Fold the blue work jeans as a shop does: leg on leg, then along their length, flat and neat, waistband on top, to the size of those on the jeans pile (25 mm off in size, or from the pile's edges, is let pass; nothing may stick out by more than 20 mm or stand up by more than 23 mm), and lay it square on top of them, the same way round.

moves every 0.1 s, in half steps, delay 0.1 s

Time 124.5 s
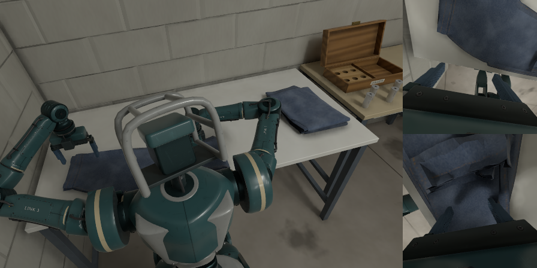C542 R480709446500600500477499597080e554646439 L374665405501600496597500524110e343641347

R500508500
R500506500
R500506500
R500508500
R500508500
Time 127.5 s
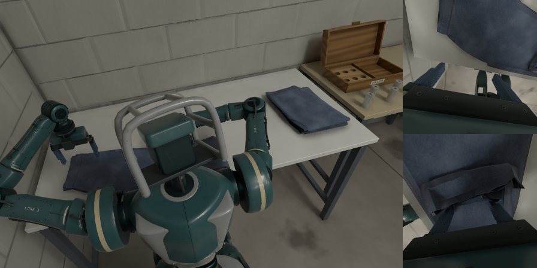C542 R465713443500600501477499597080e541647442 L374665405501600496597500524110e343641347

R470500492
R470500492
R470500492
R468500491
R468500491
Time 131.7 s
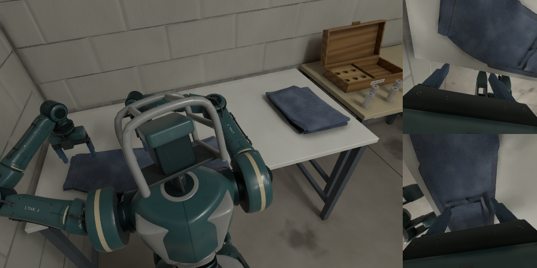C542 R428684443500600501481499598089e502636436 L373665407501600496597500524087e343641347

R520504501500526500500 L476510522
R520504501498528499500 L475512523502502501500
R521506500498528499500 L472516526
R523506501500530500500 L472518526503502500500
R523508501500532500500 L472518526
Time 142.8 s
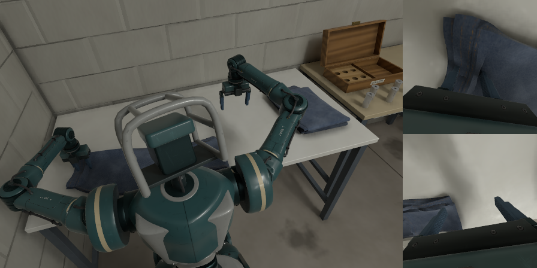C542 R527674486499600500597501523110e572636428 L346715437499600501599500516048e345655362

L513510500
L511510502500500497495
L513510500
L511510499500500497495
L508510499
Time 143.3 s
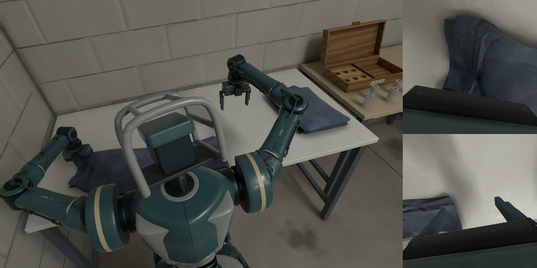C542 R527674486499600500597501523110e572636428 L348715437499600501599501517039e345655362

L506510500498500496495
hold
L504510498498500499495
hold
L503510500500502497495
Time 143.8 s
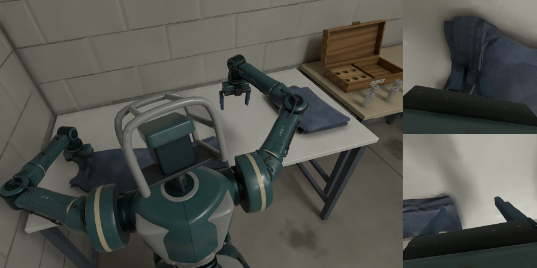C542 R527674486499600500597501523110e572636428 L349715437500600501599500517027e345655363

hold
L501510498500500497495
hold
L501510498498500499495
hold
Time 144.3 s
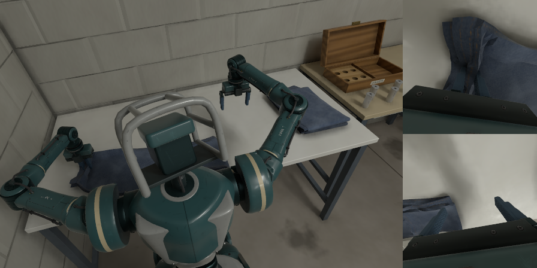C542 R527674486499600500597501523110e572636428 L350715437500600501599500516020e345655362

L501510498498500499495
hold
hold
L503492500500500497494
L507482501501500493494
L511474502502500491500
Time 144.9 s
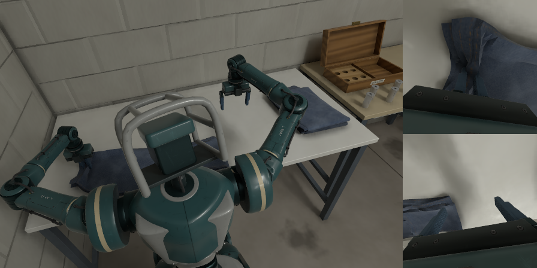C542 R527674486499600500597501523110e572636428 L350714437500600501599500516014e345654363

L511464502502498491495
L516456503501498490495
L517452504501500490496
L520450504502500489500
L523446507503500490497
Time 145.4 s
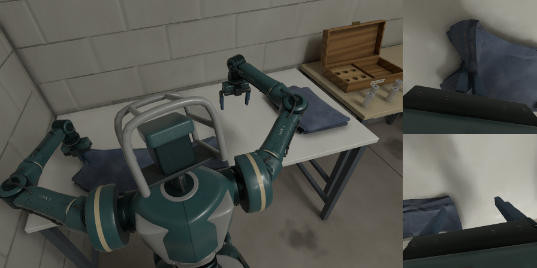C542 R527674487499600500597501523110e572636428 L354704438509600502598491517010e345653362

L526444506503500490497
L529442506502500489497
L532442506501500490497
L535442509501500493497e507476511
L540440508
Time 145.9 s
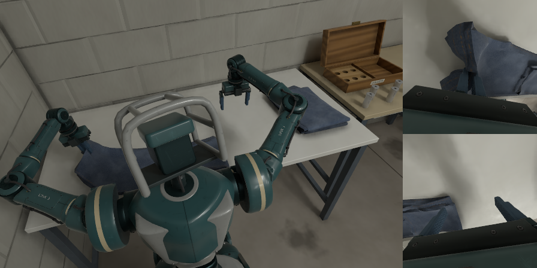C542 R527674487499600500597501523110e572636428 L361689439519598504597481517009e346649364

L543436508500498500500
L548436509
L552436510499498502500
L556438511
L559442511499500502500
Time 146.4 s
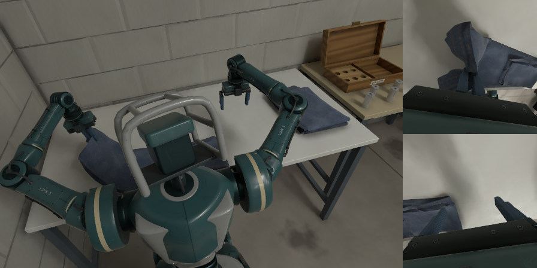C542 R527674487499600500597501523110e572636428 L373673442519598504596480518009e349642370

L557450510500500503500
L556458511500498503500e523468525
L556464511498498506500
L555466510498498509500
L553472509499500510500
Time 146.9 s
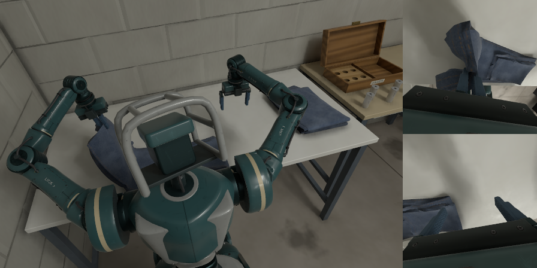C542 R527674487499600500597501523110e572636428 L389660445516599503597484519009e356634378

L552474510498500509500e535466527
L550478509497498510500e537458524
L548480509497498510500e537466524
L543484508498500509500e534474521
L542488507499500507500e533472517
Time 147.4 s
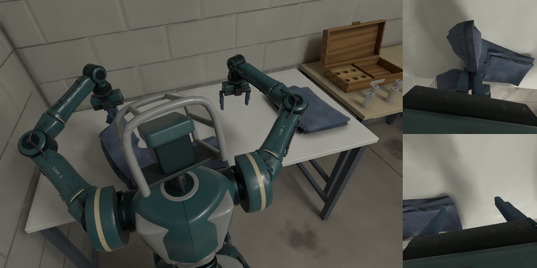C542 R527674487499600500597501523110e572636428 L403653447507600501598493520009e365625386

L539490507499498507500e532468512
L532492506499498507500e528476511
L519496503e518488507
hold
L500498500
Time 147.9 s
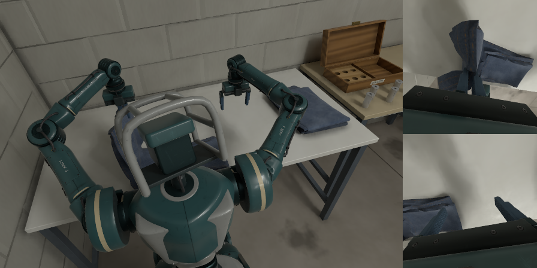C542 R527675487499600500597501523110e572636428 L411651449500600500598500521009e373619389

hold
hold
hold
hold
hold
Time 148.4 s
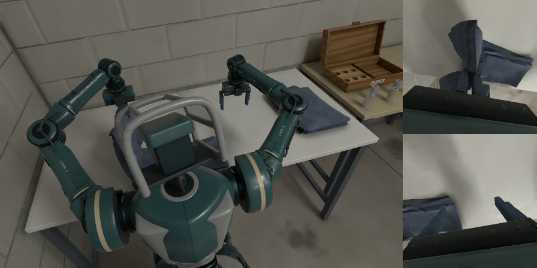C542 R527674487499600500597501523110e572636428 L411651449501600500598499521009e373619389

hold
hold
hold
hold
hold
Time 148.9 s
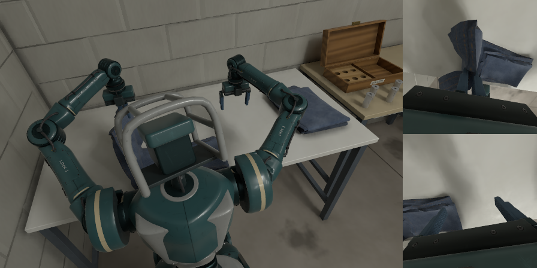C542 R527674487499600500597501523110e572636428 L411651449501600500598499521009e373619389

hold
hold
hold
hold
hold
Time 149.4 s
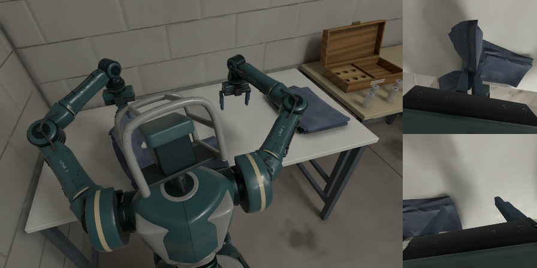C542 R527674487499600500597501523110e572636428 L411651449501600500598499521009e373619389

hold
hold
hold
hold
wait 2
B500498500
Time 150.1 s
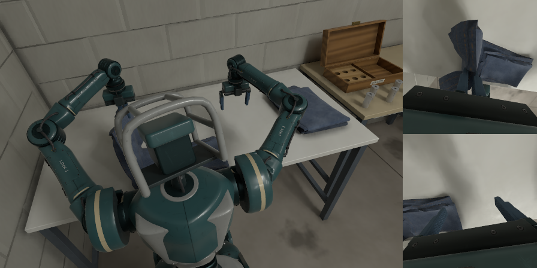C542 R527674487499600500597501523110e572636428 L411651449501600500598499521009e373619389

B500492500
B500485500
B500478500
B500473499
B500469499
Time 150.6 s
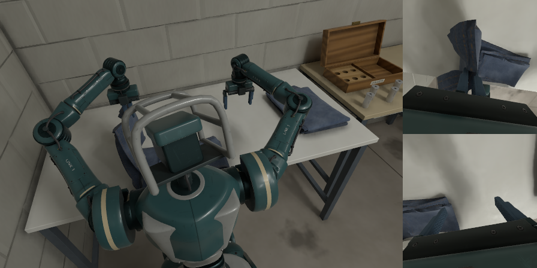C542 R532674488500600500597500523110e577636429 L417651450501600500598499521009e378619390

B500467500
B500467500
B500469500
B500473499
B500478500
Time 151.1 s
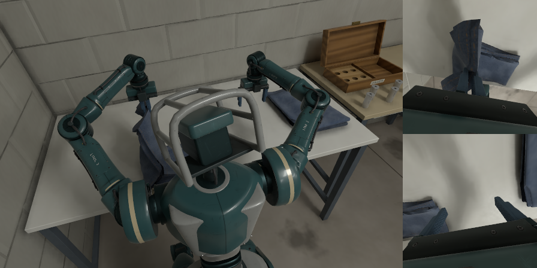C542 R550675492499600500597501523110e594636433 L434651454501600500598499521009e395619395

B500485500
B500492500
hold
hold
hold
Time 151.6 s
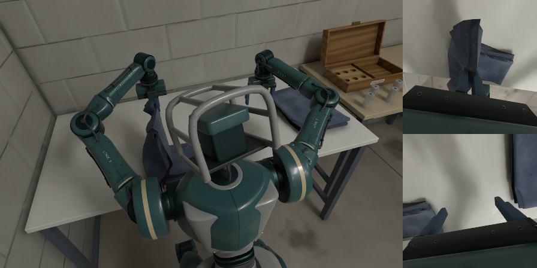C542 R557675494499600500597501523110e601636435 L441651456501600500598499521009e402619396

hold
hold
hold
L510506501499500504500
L521514503499500507500
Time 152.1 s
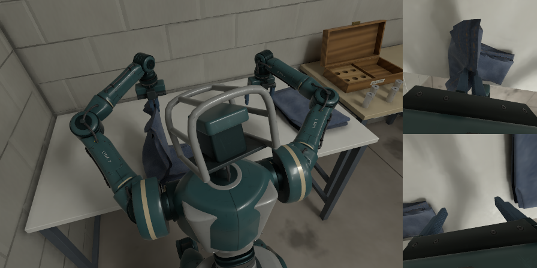C542 R556675494499600500597501523110e601636435 L441651456501600500598499521009e402619396

L529520503498500509500
L530522505497498510500
L533524505498498511500
L537528506497500513500
L539530504497500513500
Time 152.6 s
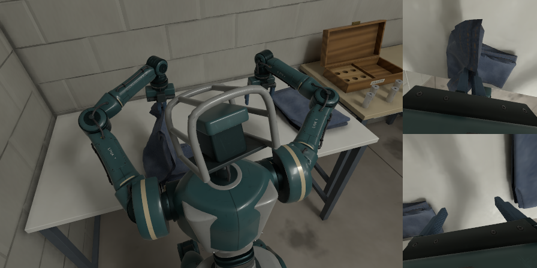C542 R557675494499600500597501523110e601636435 L448657457492600498597508521009e408619401

L540532505497498513500
L542534507498498514500
L543538508497500516500
L544540506495500515500e553504527
L544540506497498513500
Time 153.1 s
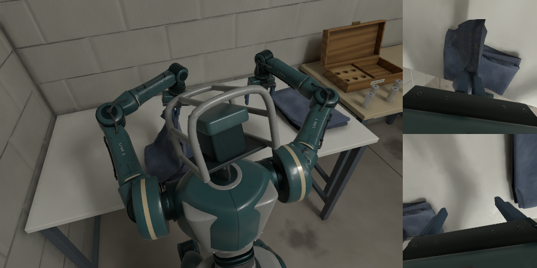C542 R557674494499600500597501523110e601636435 L459666459479598495595521521009e419621409

L544540506497498513500
L543544505497500513500
L543544505498500514500
L543544505500498513500
L540544505498498511500
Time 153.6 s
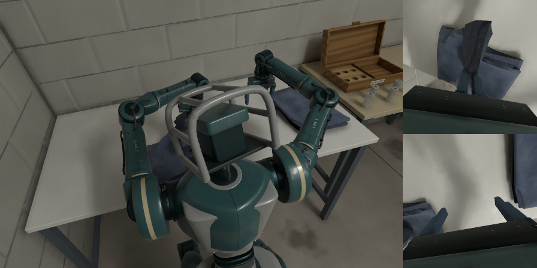C542 R557675494499600500597501523110e601636435 L471678461467594492591534522009e433625415

L534544506497500510500
L530542505498500509500
L529542503499500507500e543522511
L526540504499500507500e540522508
L526538504499500507500e539524507
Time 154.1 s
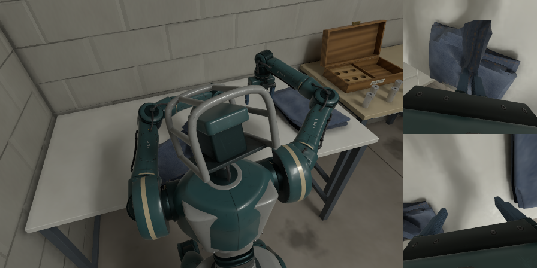C542 R557675494499600500597501523110e601636435 L480690462458590490588543522009e447632420

L520534504e532520506
L516530503500500503500
L510516501
L506504500499500502500
hold
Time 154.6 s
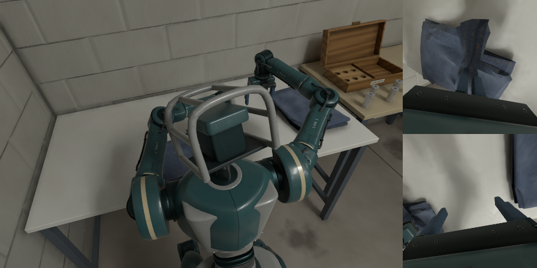C542 R557675494499600500597501523110e601636435 L485698463454588489586547522009e454637421

L500500500
hold
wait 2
L503506500500502497500
L506514502501502496500
L507518504501500496500
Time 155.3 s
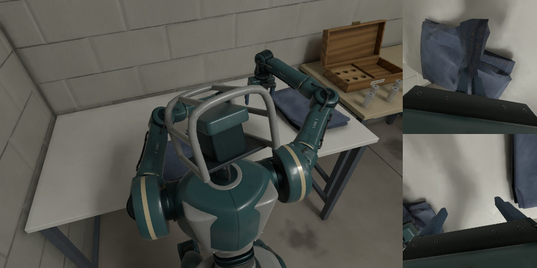C542 R557674494499600500597501523110e601636435 L485699463455589489586547521009e454637421

L506518505501500496519
hold
hold
hold
L500500500500500500522
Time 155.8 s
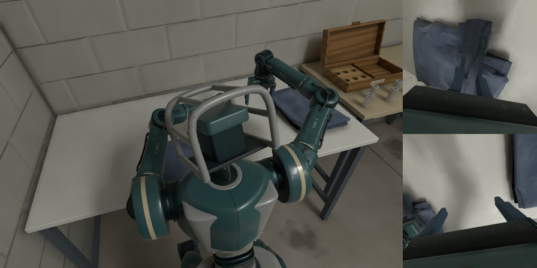C542 R557674494499600500597501523110e601636435 L486702464457590490587544521028e454639421

L503498500
L507494501500500500530
L513488503
L517482504501500498500
L520470504501500493500
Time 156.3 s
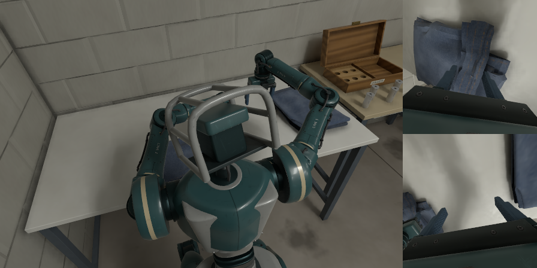C542 R557674494499600500597501523110e601636435 L488701464457590490587544521063e456639421

L520458504502500489500
L516446506504500483500
L510442503506500481500
L504462501503500487500
hold
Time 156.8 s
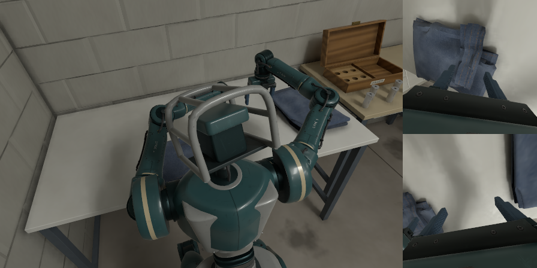C542 R557674494499600500597501523110e601636435 L492689465468595493592533522067e454634420

L502500501
hold
L498498499500500500540
L489488491501500496540e478480495
L479474482502498491539e452472491
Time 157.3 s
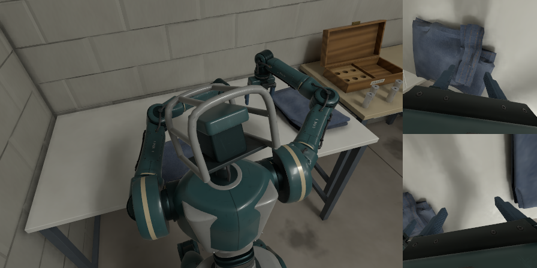C542 R557674494499600500597501523110e601636435 L492687465470595493593531522071e453633420

L468464476502498489500e437470488
L467462471503500487500
L460460466505500485500
L456458462503500484500
L451462456502498483500
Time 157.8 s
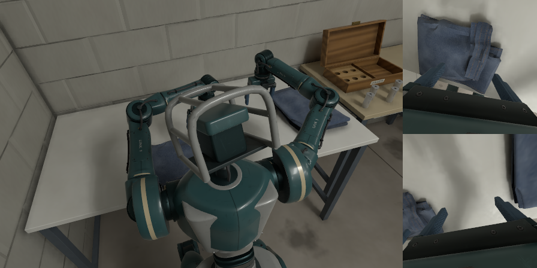C542 R557675494499600500597501523110e601636435 L485678458481598496595520523110e435625416

L448466453503498484500
L442470448503500490500
L440472444505500494500e422484449
L439474442505500497500e425484443
L439476440504500498500
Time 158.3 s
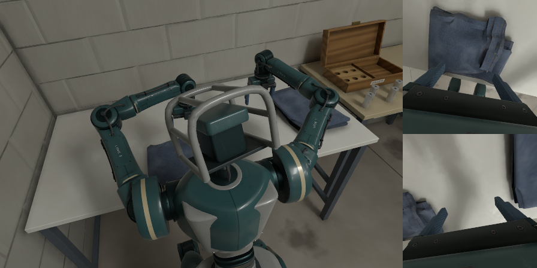C542 R557675494499600500597501523110e601636435 L470669445493600500597507524110e411621405

L436478437504500498500
L436480437504500498500
L438484437504500498500
L440486438504500498500
L443490441504500498500
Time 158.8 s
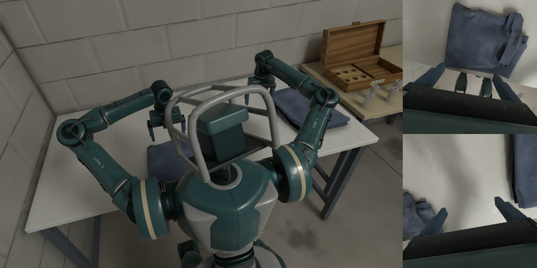C542 R557675494499600500597501523110e601636435 L453664428495600506597503524110e392621388

L446494446504500498500
L454496453e462516436
L463498460501500498500
L478498476
hold
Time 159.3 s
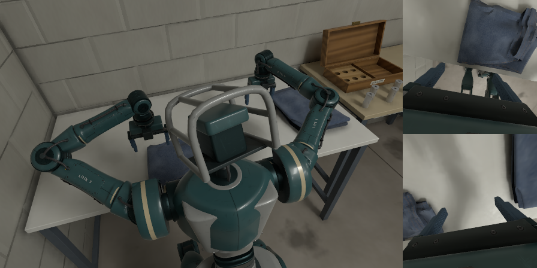C542 R557675493499600500597501523110e601636435 L440662415497599510597500524110e381626370

L500500500
hold
R498500499500498500480
R485500493500494500500
R471502488500488500500
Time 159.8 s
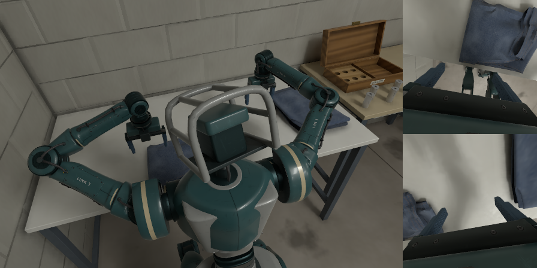C542 R556674493499600500597501524107e601636435 L439662413497599510597500524110e380627369

R461502485500482500500
R456502481500480500500
R452504480500478500500
R450504478500476500500
R446506477500474500500
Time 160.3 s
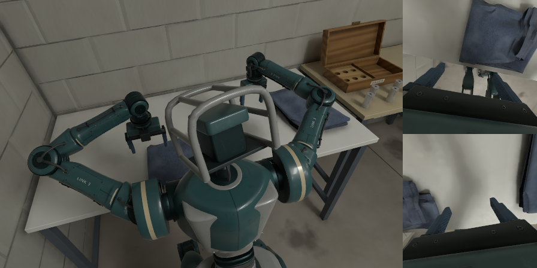C542 R546675489499600500592501539090e598635437 L439662414497599510597500524110e380627369

R441506476500472500500
R438508474500472500500
R437508472500472500500
R433510471500468500500
R433512471500468500500
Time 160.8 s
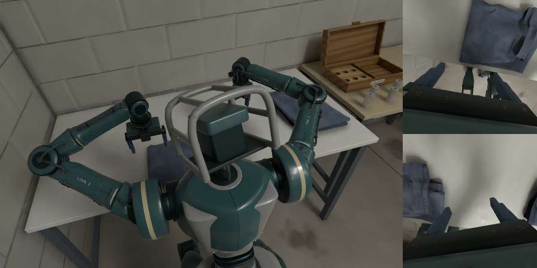C542 R530677483500600500579500561090e591635441 L439662414497599510597500524110e380627369

R433514471500468500500e460494513
R431512470500468500500
R429512469500466500500
R429514469500466500500
R430516471500466500500
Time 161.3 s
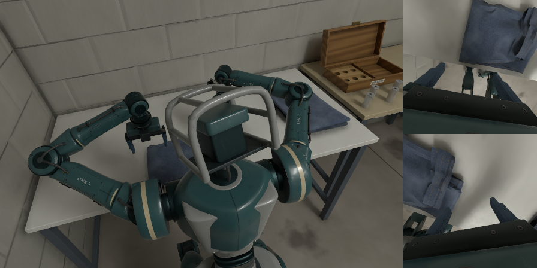C542 R511680475500600500557500582090e580635445 L439662414497599510597500524110e380627369

R428516470500466500500
R427516469500468500500
R428514467502468501500
R425516468500468503500
R424518466499468502500
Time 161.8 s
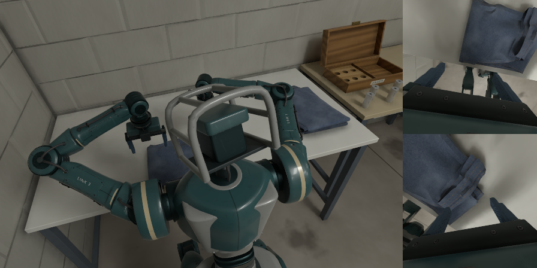C542 R492684467501600500529500596090e564636448 L439662414497599510597500524110e380627369

R425520468500470500500
R429520469500470500500
R440522472500472500500
R449524477502474501500
R460526482502474501500
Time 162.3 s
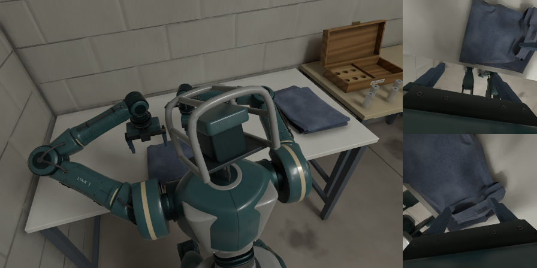C542 R473690458501600500500500600090e547639447 L439662414497599510597500524110e380627369

R469528487500476500500
R478536489500482500500
R484544491500486500500
R488548495499488502500
R493544499499490502500
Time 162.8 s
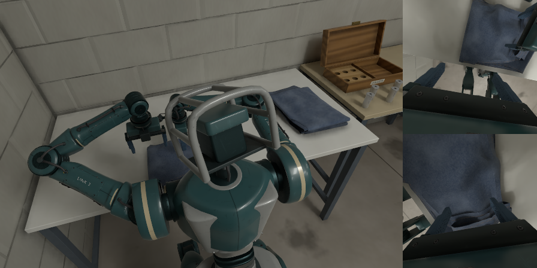C542 R465699455501600500481500598090e539644447 L439662414497599510597500524110e380627369

R497528497
hold
R500500500
hold
hold
R500500500
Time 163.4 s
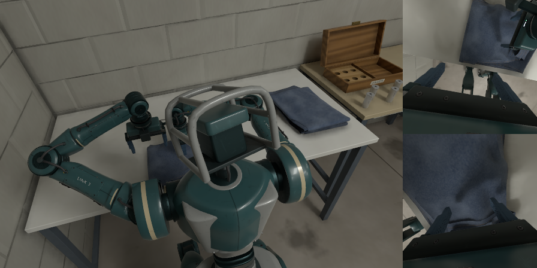C542 R464705454500600499476501597090e538647447 L439662414497599510597500524110e380627369

R500502500
R500504500
R500506500
R500508500
R500508500
R500506500
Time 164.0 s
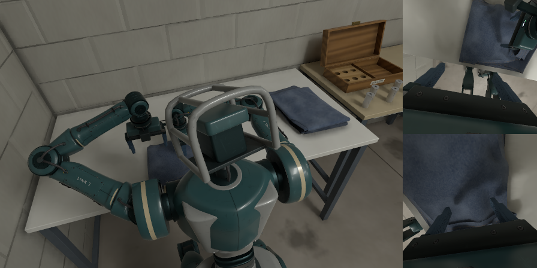C542 R464706454500600499476501597090e538648447 L439662414497599510597500524110e380627369

R500506500
R500508500
R500508500
R500506500
R500506500
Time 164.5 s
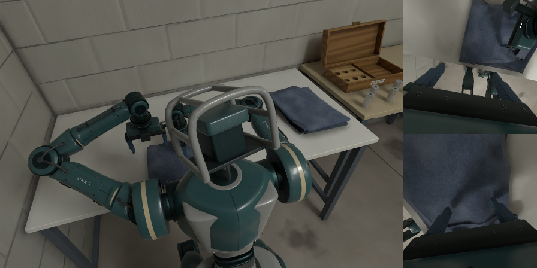C542 R464708454500600499476500597090e538649447 L439662414497599510597500524110e380627369

R500508500
R500508500
R500506500
R500506500
R500508500
